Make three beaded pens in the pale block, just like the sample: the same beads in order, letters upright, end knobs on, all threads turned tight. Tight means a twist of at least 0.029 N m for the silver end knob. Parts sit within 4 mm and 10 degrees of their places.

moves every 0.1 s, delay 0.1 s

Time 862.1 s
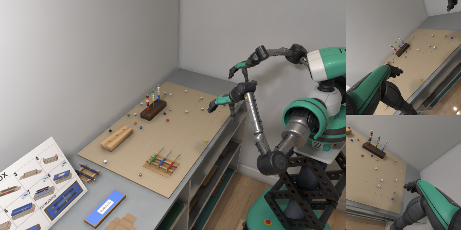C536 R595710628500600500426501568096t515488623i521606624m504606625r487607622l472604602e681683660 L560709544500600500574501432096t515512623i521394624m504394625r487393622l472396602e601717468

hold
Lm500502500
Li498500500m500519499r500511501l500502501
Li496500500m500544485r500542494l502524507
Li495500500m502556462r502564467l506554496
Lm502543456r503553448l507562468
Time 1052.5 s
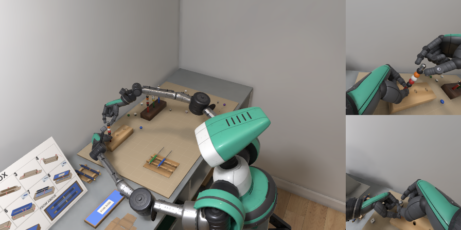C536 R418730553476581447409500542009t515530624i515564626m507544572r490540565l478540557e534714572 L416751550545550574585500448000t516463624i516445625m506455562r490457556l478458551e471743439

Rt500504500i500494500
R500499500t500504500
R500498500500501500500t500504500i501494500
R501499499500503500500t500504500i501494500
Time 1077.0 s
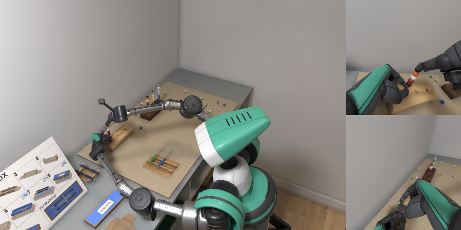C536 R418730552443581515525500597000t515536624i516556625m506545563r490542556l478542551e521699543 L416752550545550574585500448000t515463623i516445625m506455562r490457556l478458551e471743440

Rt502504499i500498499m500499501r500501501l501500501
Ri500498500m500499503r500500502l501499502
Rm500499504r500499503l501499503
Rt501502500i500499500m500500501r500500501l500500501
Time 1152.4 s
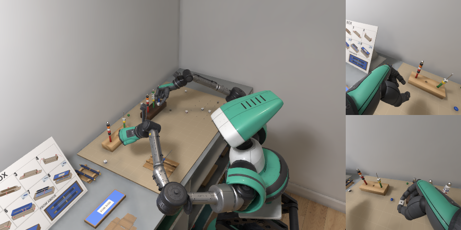C536 R478732601466577445415501553003t515534624i516559625m507544567r490541560l479540554e593736624 L445730528487576564598498522012t515472625i515435626m506456574r490460566l478461559e499718423

R453489478500499501500t501506499i501495499
R452490481i501494498m500500499r500501499l500501499
R452491483t501507498r500501498
R453492484t500508498i501492498m500501498r500501497l500501498
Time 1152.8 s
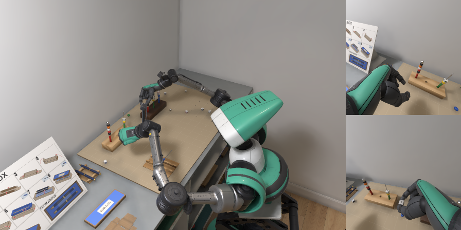C536 R457727591467576444414501552002t516534624i516559625m507544567r490542560l479540554e570735619 L445730528487576564598498522012t515472625i515435626m506456574r490460566l478461559e499718423

R458492486m500500497l500501498
R464493489i501492498m500500497r499501498
R473495492t501508498i501492497m500501498r499501498l500501498e478488483
R481497495
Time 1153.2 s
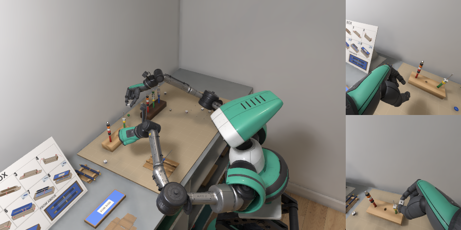C536 R440724585467576444414501552002t515535624i516559626m507544564r490543557l478541552e552732609 L444730528487576564598498522012t515472625i515435626m506456574r490460566l478461559e499718423

R491498498
R497500500500500500500t501507498i501494498
Rt501504499i501496499m500499501r500500501l501499501
Ri501497499m500499502r500499502l501499502
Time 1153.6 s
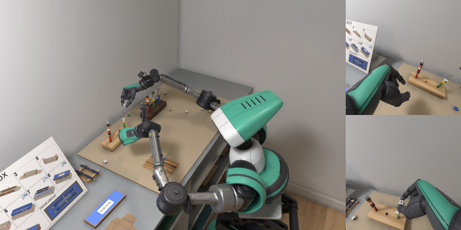C536 R436724584467577445414501552003t515534624i516559625m507545564r490543556l478542551e548729605 L445730528487576564598498522012t515472625i515435626m506456574r490460566l478461559e499718423

Rm500499503r500499503l501499503
Ri500496499
hold
hold
R498503492
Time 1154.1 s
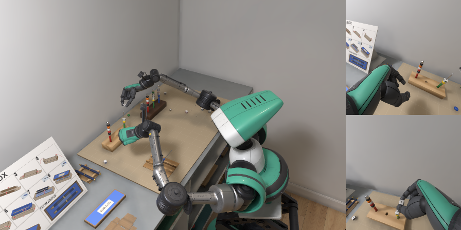C536 R436724584467576445414501552003t516534624i516560625m507544566r490542559l479541554e548729605 L445730528487576564598498522012t515472625i515435626m506456574r490460566l478461559e499718423

R495507485t500503499m500500502r500499501l500499501
R496510487
R498511493500501500500
R499510498
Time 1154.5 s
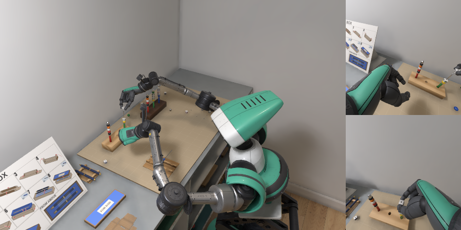C536 R434726580467576445414501552003t516534624i516560625m507544568r490541560l478540554e547730604 L445730528487576564598498522012t515472625i515435626m506456574r490460566l478461559e499718423

R500510499
R500516498
R499521498
R499520499
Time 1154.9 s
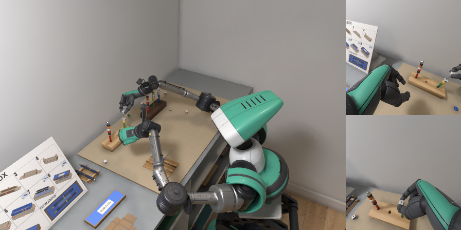C536 R434732579466576445415501553003t516534624i516559625m507544568r490541560l478540555e547733605 L445730528487576564598498522012t515472625i515435626m506456574r490460566l478461559e499718423

R500515499
R501508499
hold
hold
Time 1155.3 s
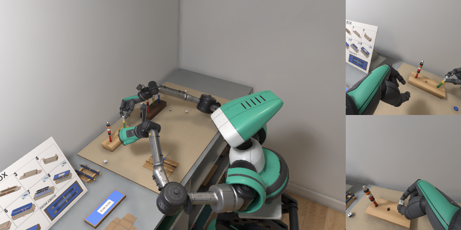C536 R434739578467576445415501553003t516534624i516559625m507544568r490541560l478540555e549737606 L445730528487576564598498522012t515472625i515435626m506456574r490460566l478461559e499718423

hold
Rt500503499i501497499
Rt500501500i500499500
Rt500499500i500501500
R500498501t500499500i499501500
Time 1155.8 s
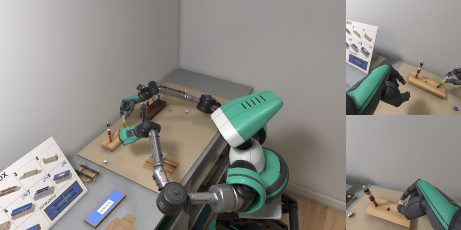C536 R434739578467576445415501553003t516534624i516560625m507544568r490541560l478540555e549737606 L445730528487576564598498522012t515472625i515435626m506456574r490460566l478461559e499718423

R503493505t500498500i500502500
R507487510t500497500i499503500
R512483518t500496500i499504500
R515482527i500504500m500500502r500500502l500500502
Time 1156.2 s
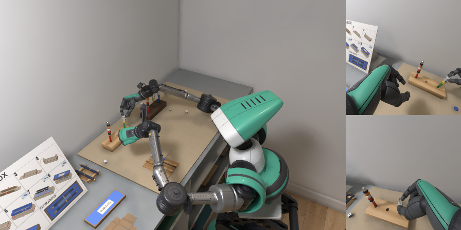C536 R435736581466576445415501553006t515532624i515562626m507544568r490541560l478540555e549736607 L444730528487576564598498522012t515472625i515435626m506456574r490460566l478461559e499718423

R515483536499502500500m500499503l501499502e512492509
R514485542498504499500i500501500m500499504l501499503e512491508
R514485546498504499500r500500502e511491507
R514487547498504499500m499500502r500500502l500500502
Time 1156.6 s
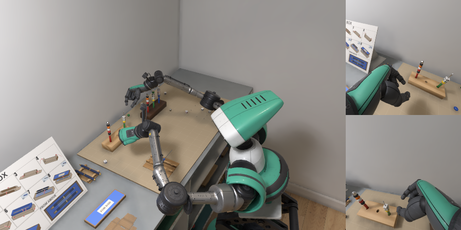C536 R441729596465576445417502555011t515529624i515565626m507543571r490541562l479539557e554733611 L445730528487576564598498522012t515472625i515435626m506456574r490460566l478461559e499717423

R514489548498505499500m499500502r500500502
R514490548498505499500r500500502l500500501
R514493549499505499500l500500501
R514495548499505499500r500499501
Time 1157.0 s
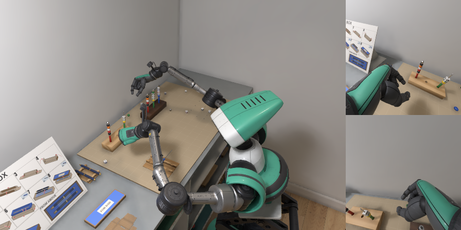C536 R447724616462574445421505561011t515528624i515565626m506543574r490541565l478539559e557730612 L445730528487576564598498522012t515472625i515435626m506456574r490460566l478461559e499718423

R514498548498505499500r500499501
R514501548498505499500
R514509547498505499500
R513518543498506499500
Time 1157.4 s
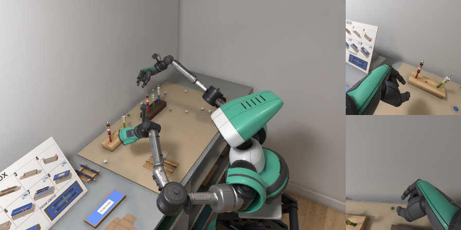C536 R453723638460573445425508566011t515528624i515565626m506543574r490540566l478539559e557726612 L445730528487576564598498522012t515472625i515435626m506456574r490460566l478461559e499718423

R510530535498507499500
R507540526498506499500
R504546515498505499500e516524512
R502546508499505499500
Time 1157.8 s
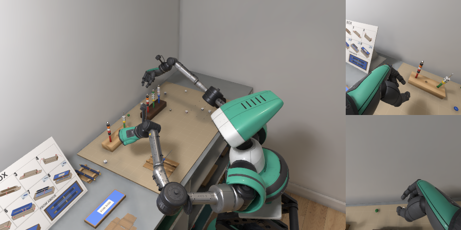C536 R457736653456572446431512572011t515528624i515565626m506543574r490540566l478539559e558729613 L445730528487576564598498522012t515472625i515435626m506456574r490460566l478461559e499718423

R502541504499505499500
R502533503499504500500
R501526502499502500500
R501519502499501500500
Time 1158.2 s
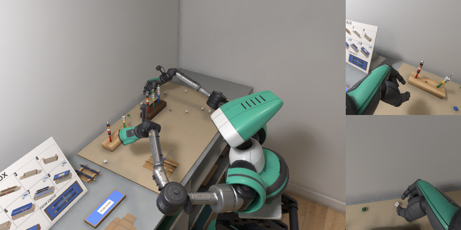C536 R458754656453572448436514576011t515528624i515565626m506543574r490540566l478539559e565739617 L445730528487576564598498522012t515472625i515435626m506456574r490460566l478461559e499718423

R501510501499501500500
hold
hold
hold
